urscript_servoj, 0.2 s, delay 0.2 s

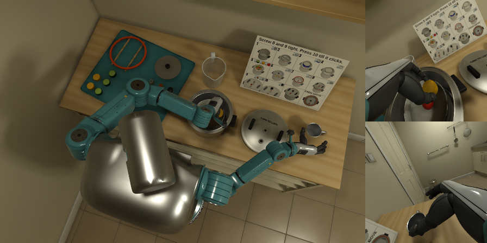R joints 4 4 37 105 -28 -45 104, 422 -603 156, 84 -29 -45, -33 -94 0, 92, tips 15 -7 124, 21 101 125, 4 100 125. L joints 73 -10 -93 89 31 -88 107, 403 -167 167, 1 -21 -98, -100 -5 0, 21, tips 14 -22 124, 15 -71 125, 6 -45 63. Torso joints 419. Base. Camera -42 -202 1395, 27 14 -95, 32 -95 -5
servoj([0.0714, 0.0754, 0.6538, 1.8321, -0.4802, -0.7886, 1.8183]) # right
rq_move(10) # right
set_thumb([0.015, -0.007, 0.124]) # right
set_index([0.021, 0.101, 0.125]) # right
set_middle([0.004, 0.100, 0.125]) # right
servoj([1.2661, -0.1660, -1.6264, 1.5543, 0.5406, -1.5328, 1.8670]) # left
rq_move(198) # left
set_thumb([0.014, -0.022, 0.124]) # left
set_index([0.015, -0.071, 0.125]) # left
set_middle([0.006, -0.045, 0.063]) # left
set_torso([0.419])
set_base([0.000, 0.000, 0.0000])

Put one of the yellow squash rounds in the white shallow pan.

servoj([0.0717, 0.0760, 0.6536, 1.8340, -0.4791, -0.7906, 1.8173]) # right
rq_move(8) # right
set_thumb([0.015, -0.008, 0.124]) # right
servoj([1.1079, -0.1639, -1.6238, 1.4699, 0.3886, -1.4677, 1.8077]) # left
rq_move(238) # left
set_thumb([0.014, -0.033, 0.123]) # left
set_index([0.016, -0.059, 0.123]) # left
set_base([0.000, 0.000, 0.0002])
